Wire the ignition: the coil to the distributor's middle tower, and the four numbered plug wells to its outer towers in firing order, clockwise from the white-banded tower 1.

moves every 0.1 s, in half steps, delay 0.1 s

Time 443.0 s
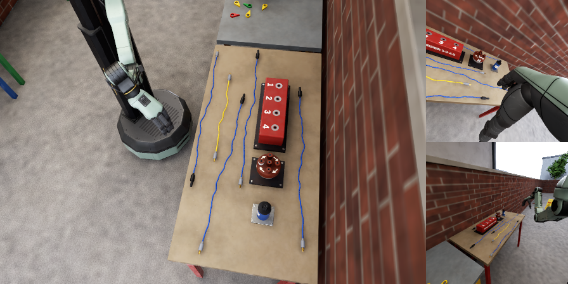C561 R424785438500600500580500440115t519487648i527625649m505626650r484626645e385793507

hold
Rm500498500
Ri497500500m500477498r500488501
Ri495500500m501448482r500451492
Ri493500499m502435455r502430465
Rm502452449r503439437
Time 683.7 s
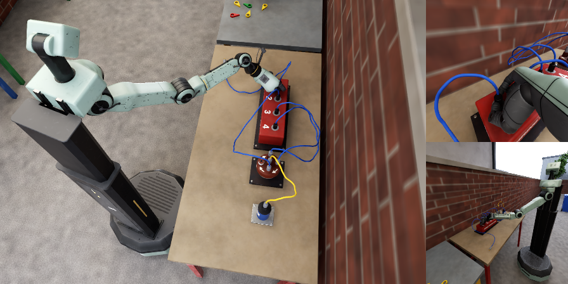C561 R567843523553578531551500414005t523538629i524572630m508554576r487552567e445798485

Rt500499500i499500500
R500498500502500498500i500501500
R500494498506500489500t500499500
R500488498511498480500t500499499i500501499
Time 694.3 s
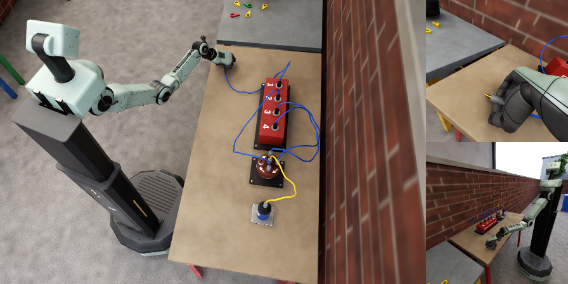C561 R496869586502597526600498500006t522537629i524572631m508552590r487548580e414816498

Rt502516492i503484491m500500497r500500497
Rt503528484i505475482m500499496r500500496
R500492500t503525486i504478485m500500496
R500480500t503522489i503480488m500500496r500500496
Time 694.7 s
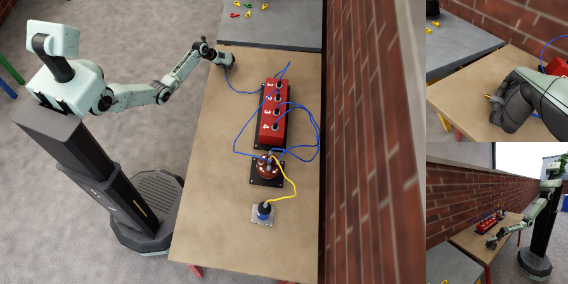C561 R496870586502597526600498500002t522539627i525570629m508552586r487549577e414816498

R500464498t503517493i502484492m500500496
R501444496t503514495i502486494m500500496r500500497
R504426485495496497500t503514494m500500496r500501497
R506410475487492492500t505516492i497485491m500500496r500501497
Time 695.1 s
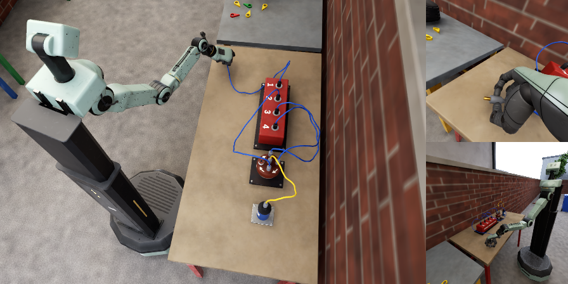C561 R496860585503597526600497500002t520539628i530569630m508552581r487549573e414816498

R509406462480488487500t505520490i500482489m500500496r500501497
R511410450475484481500t505523487i503479486r500501497
R512424442473482482500t504526485i505477484m500501498
R513434437471482482500t505529483i506474482r500501498
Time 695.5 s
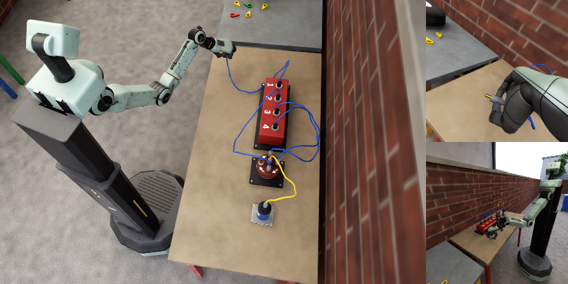C561 R499840575512599512598487511003t522539628i524570630m508552577r487550569e414817497

R514444433471482480500t506531481i507472480m500502499r500502499
R514452429471482480500
R515458427471482480500
R515464425471482480500
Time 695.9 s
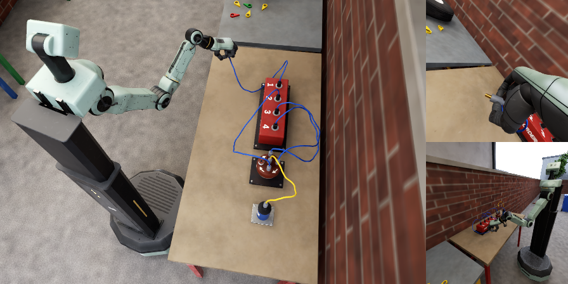C561 R502828560526596494593476528003t522540628i524570630m508554576r487552568e413820492

R515466423473482480500
R515470421473482480500
R516474419473482482500
R518478416471484482500
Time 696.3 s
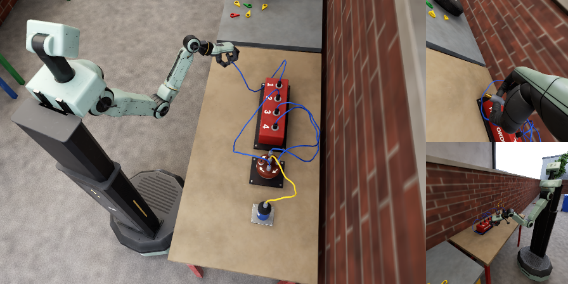C561 R506821542543588480583470547003t522540628i524570630m508554576r487552568e411826485

R518480414471484480500
R517482413473482480500
R517484411473482480500
R518488406473484480500
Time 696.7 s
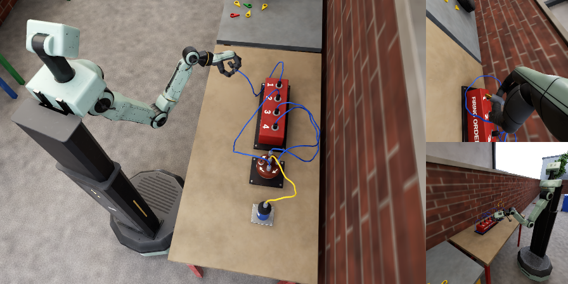C561 R511816522559575469571470564003t522540628i524570630m508554576r487552568e409832474

R520490404473484480500
R522492400473482480500
R521494398473482480500
R521498396473484482500t505528483i506474482r500500499
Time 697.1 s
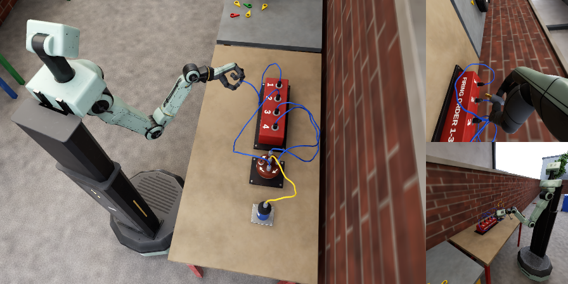C561 R516813500573558465557475578003t522540628i524570630m508554576r487552568e404838461

R523500396475486481500t504525486i505477485m500500499
R523502394477486483500t504522488i505479487
R523504394477486483500t504518491i504482490
R523504394478486485500t503514493i503486492m500500499
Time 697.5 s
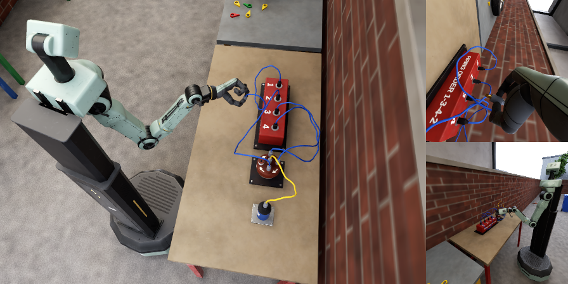C561 R522812477584541465544483588004t522540628i524570630m508554575r487552567e398842449

R523506394480488485500i503486493
R523510396482490487500m500500501
R525514395486494490500
R525514395
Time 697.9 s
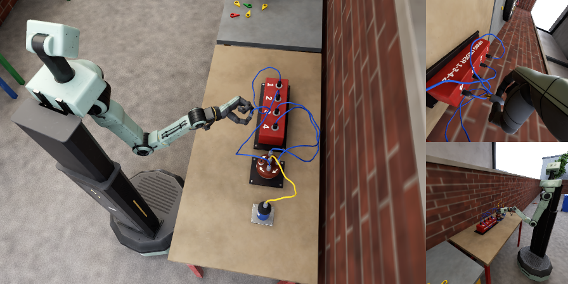C561 R527813457590528468536491593004t523539628i526570630m508554575r487552567e394843441

R525516397
R523520397
R522522402
R519524412
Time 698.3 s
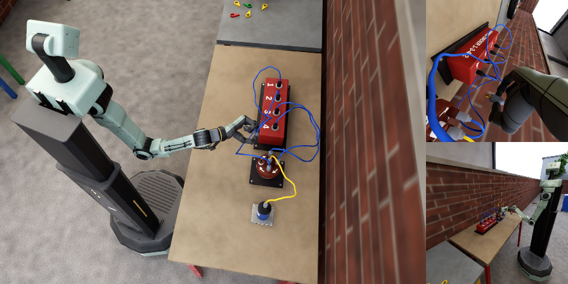C561 R533817431591526469534493594004t523539628i526570630m508554576r487552567e397842435

R517524427
R515526439
R511522452t501516493i501485492
R507518463
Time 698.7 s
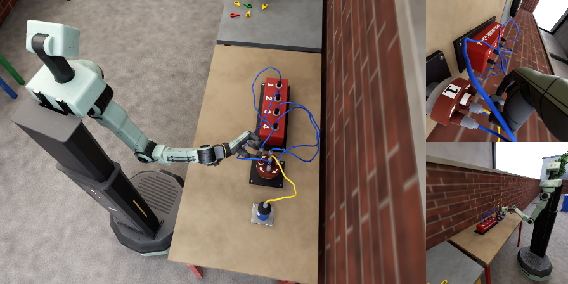C561 R537823415591525469534493594004t523539628i526570630m508554576r487552567e401841430

R505514477
R502508490
hold
R500500500
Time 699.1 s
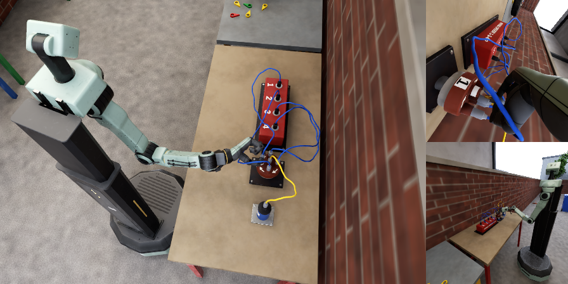C561 R538825411591526468535493594004t521539628i524570630m508554576r487552567e402840428

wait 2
R500508502504498497500
R500518502507500495500
R500520500
R500514500504500497500
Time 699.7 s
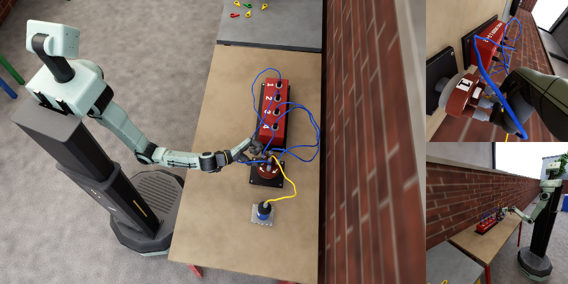C561 R538827411592525469534491594004t521539628i524570630m508554576r487552567e401841428

R500510500
R500508500500500500500
hold
hold
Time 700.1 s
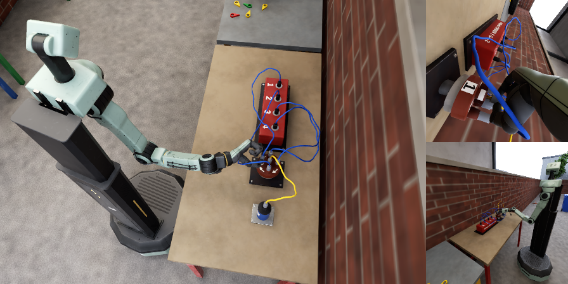C561 R538830411592524469534488593004t520539628i524570630m508554576r487552567e400841429

hold
hold
hold
R500506500t504521490i504480489r500500501
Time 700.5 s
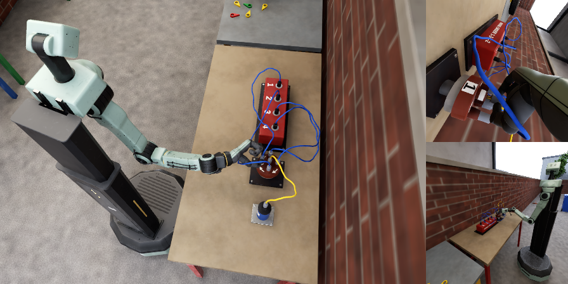C561 R538830411592525469534489593004t520539628i524570630m508554576r487552567e400841429

R500510500498500500500
R500510500
Rt506524488i505477486
Rt506527485i505475483
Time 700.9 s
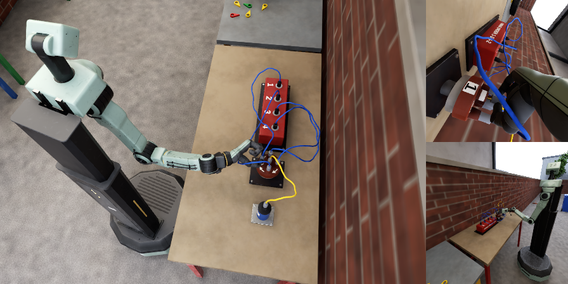C561 R538831411592524469534489593004t519540628i524570630m508554576r487552568e399841429

Rt507530483i507472481
Rt507532480i507470478
R500508498
R499510496
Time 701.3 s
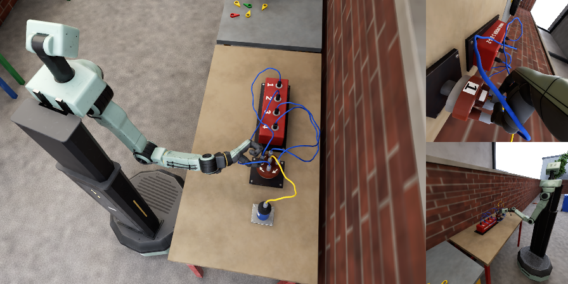C561 R538831411592524469534489593003t519541628i524570630m508554576r487552568e399841429

R499518494
R497526494
R499528494
R499534494
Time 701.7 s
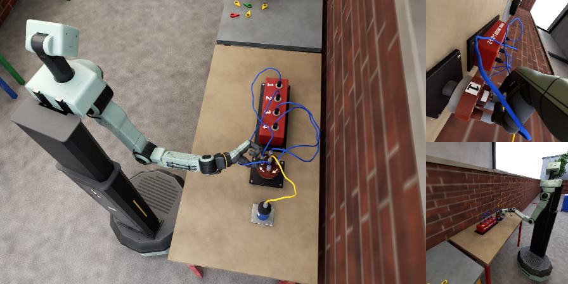C561 R537832411592524469534489593002t518542627i524571630m508554576r487552568e399841429

R499532494
hold
hold
hold
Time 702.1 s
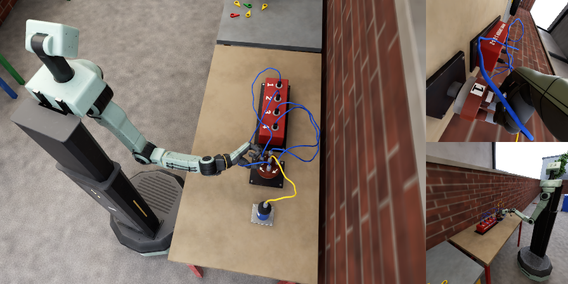C561 R537834411592524469534488593001t515543626i524572631m508554576r487552568e398841429

hold
hold
R502504502
R503496506
R503496504
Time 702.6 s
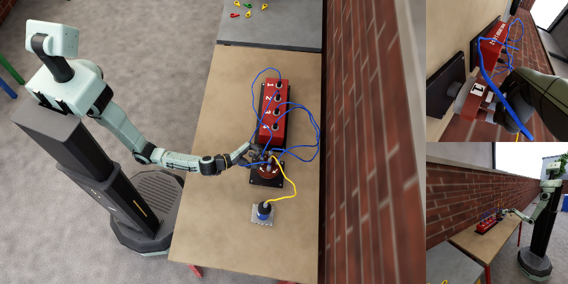C561 R537834411592525469534489593001t516543626i524571631m508554576r487552568e398841429

R503496504
hold
hold
Rt509527485i506471480m500499501r500499501
Rt508513494i503485490m500499506r500498505
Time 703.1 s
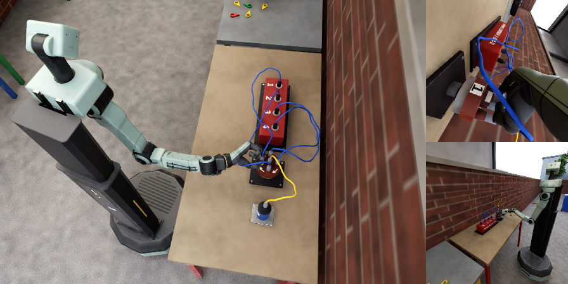C561 R537834411592525469534489593001t516542626i524571631m508554576r487552568e398841429

Rt506497501i499502498m500500507r500499507
Rt506491503i498509499m500498510r500497509
Rt506491503i498511500m500499509r500498508
Rt504491503i499509501m500498505
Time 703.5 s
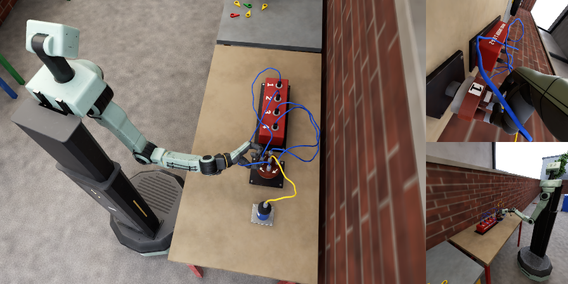C561 R538834411592524469534489593009t521536629i524576630m508552585r487549576e399841429

Rt501497500i499503501m500501503
Rt499501499i500499500
R492498501
R481494507i500499500
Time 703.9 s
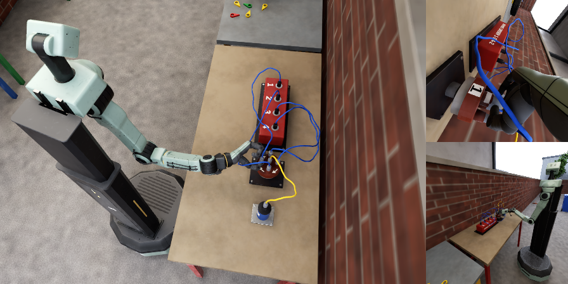C561 R538834411592524469534489593016t523531629i523581630m508553589r487548580e399841429

R467484511
R457470512
R450452516500500502500
R440434519503500508500
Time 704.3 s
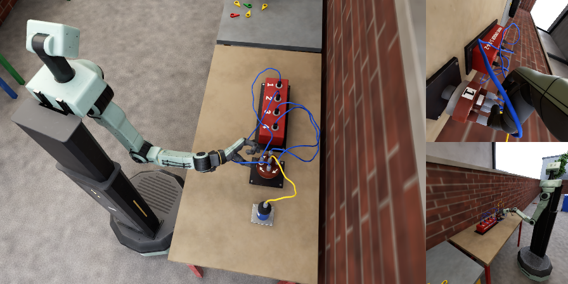C561 R531830413592524469534489593015t522532629i523580631m508553590r487548580e394843431

R440418521504498514500
R444408518507500519500
R451402511510500525500
R458398502510500529500
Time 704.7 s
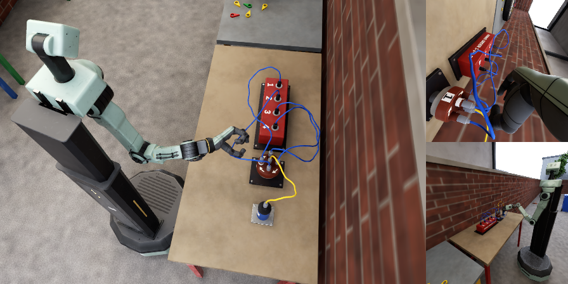C561 R517811418588536471535490593015t522533629i523580631m508553590r487548580e394843431

R467402493508500529500
R474412488508500527500
R482430490507500519500
R491450493503500510500
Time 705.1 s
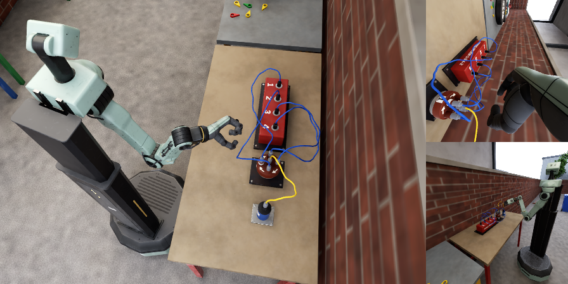C561 R509792417580554473537491592015t522533629i523580631m508553590r487548580e413835421

R498468498
R500484500500500502500
hold
hold
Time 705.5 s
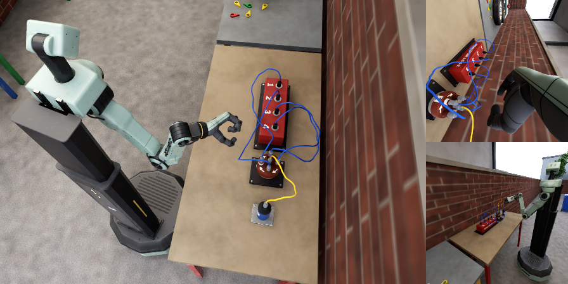C561 R508786416578557474537491592015t522533629i523580631m508553590r487548580e421829417

hold
hold
hold
hold
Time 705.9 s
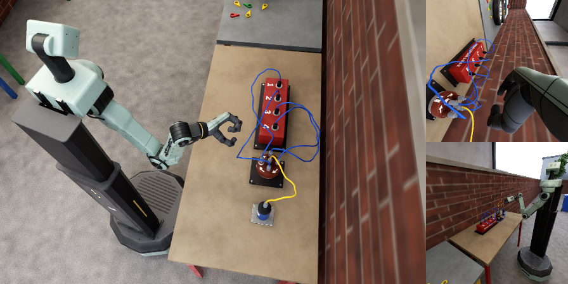C561 R508786416578557474537491592015t522533629i523580631m508553590r487548580e422829417

hold
hold
hold
hold
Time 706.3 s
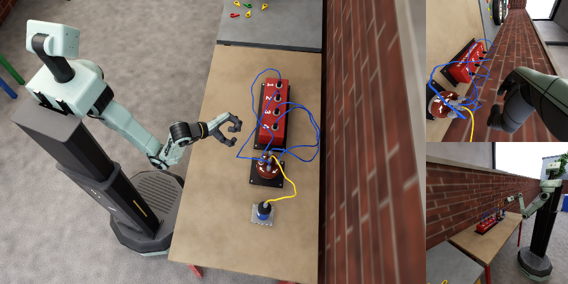C561 R508786416578557474537491592015t522533629i523580631m508553590r487548580e422829417

hold
hold
hold
hold
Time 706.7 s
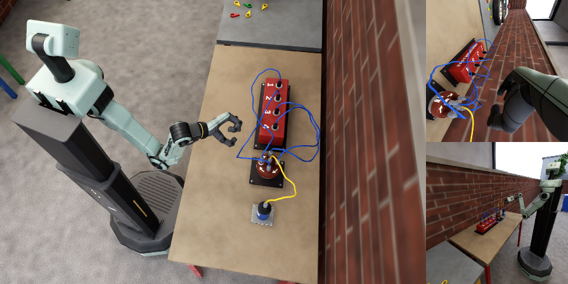C561 R508786416578557474537491592015t522533629i523580631m508553590r487548580e422829417

hold
hold
hold
hold
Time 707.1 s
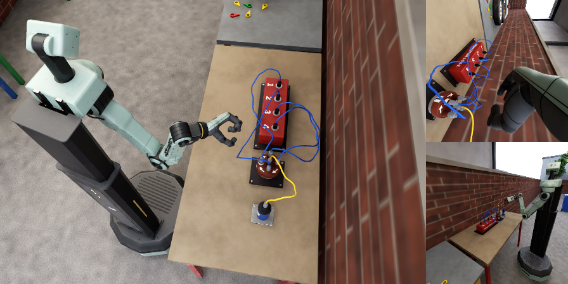C561 R508786416578557474537491592015t522533629i523580631m508553590r487548580e422829417

hold
hold
hold
hold
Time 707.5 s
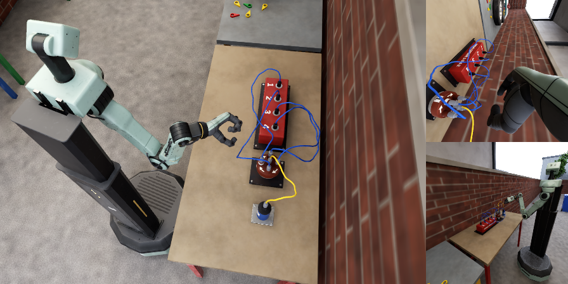C561 R508786416578557474537491592015t522533629i523580631m508553590r487548580e422829417

done
